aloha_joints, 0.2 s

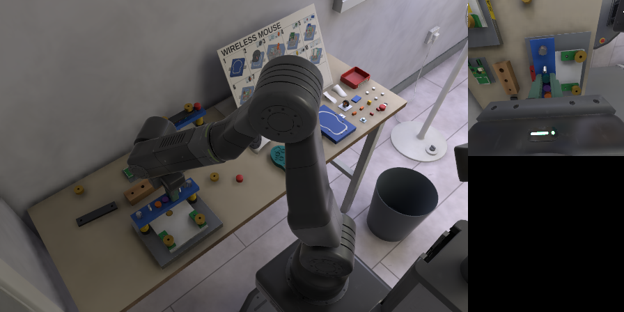R joints -37 24 97 0 59 126, 430 198 106, 0 0 -100, -100 -1 0, 17. Torso joints 365. Base. Camera -125 396 945, 51 -38 -77, -62 -79 -2
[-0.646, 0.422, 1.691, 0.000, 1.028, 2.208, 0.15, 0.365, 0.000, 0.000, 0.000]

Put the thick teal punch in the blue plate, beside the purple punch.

[-0.646, 0.422, 1.690, 0.000, 1.028, 2.208, 0.27, 0.365, 0.000, 0.000, 0.000]
